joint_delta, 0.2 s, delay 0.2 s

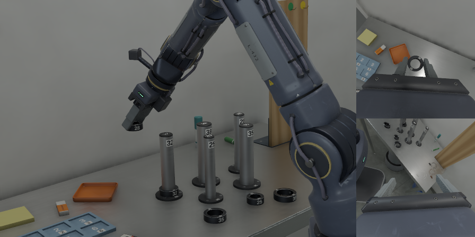R joints -10 6 -5 108 32 56 55, 424 -82 1077, 18 72 -66, 88 17 44, 110. L joints 54 11 14 99 117 -34 68, 374 637 974, 22 58 -78, 94 -35 0, 42. Torso joints 469. Camera -888 290 1332, 95 18 -26, 17 -98 -4

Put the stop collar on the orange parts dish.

R500500500499500500501500 L658569526455554638330490
